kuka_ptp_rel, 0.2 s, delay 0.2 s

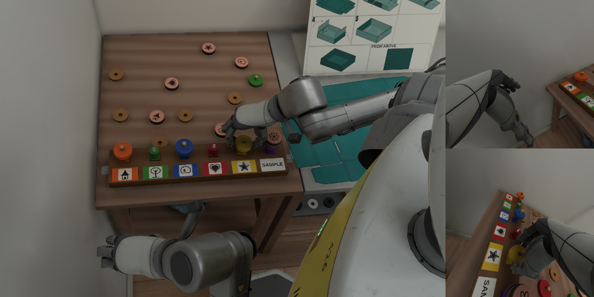R joints -23 59 -26 140 13 -54 38, 353 -323 846, -1 1 -100, 96 30 -1, 37, tips 14 24 134, 26 77 135, 7 78 135, -11 46 61. L joints 2 7 -56 134 -33 -105 80, 409 46 927, 19 -29 -94, -86 -51 -2, 104, tips 9 10 133, 25 -112 135, 6 -113 135, -11 -113 131. Torso joints 791. Base. Camera 202 209 1718, 19 -48 -86, -88 -47 7

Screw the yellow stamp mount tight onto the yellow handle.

R: PTP_REL {A1 2.90, A2 -12.74, A3 -0.48, A4 -2.27, A5 -12.59, A6 -15.48, A7 9.84}
R: GRIP(22.9)
